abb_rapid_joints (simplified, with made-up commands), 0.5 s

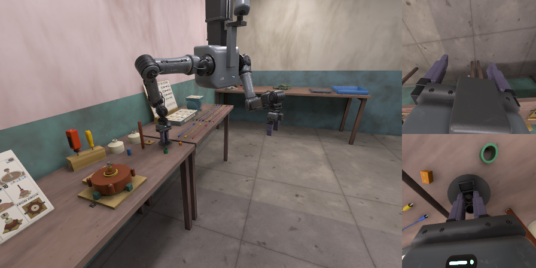R joints -12 95 -117 127 43 -23 -113, -117 -436 853, 1 0 -100, 0 -100 0, 22. L joints 24 -10 -40 89 19 -115 27, 461 -44 949, 0 0 -100, 7 -100 0, 94. Torso joints 487. Base. Camera 890 -1097 1374, -65 66 -38, 72 70 -3
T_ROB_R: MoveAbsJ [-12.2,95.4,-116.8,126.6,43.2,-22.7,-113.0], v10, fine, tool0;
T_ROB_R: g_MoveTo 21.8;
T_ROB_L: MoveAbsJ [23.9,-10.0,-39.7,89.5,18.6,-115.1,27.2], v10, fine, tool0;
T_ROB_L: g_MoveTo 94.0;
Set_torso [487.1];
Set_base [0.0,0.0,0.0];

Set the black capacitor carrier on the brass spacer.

T_ROB_R: MoveAbsJ [-4.9,113.7,-110.6,122.4,23.6,-5.6,-86.5], v300, fine, tool0;
T_ROB_R: g_MoveTo 0.0;
T_ROB_L: MoveAbsJ [24.0,-10.0,-39.7,89.5,18.6,-115.1,27.2], v10, fine, tool0;
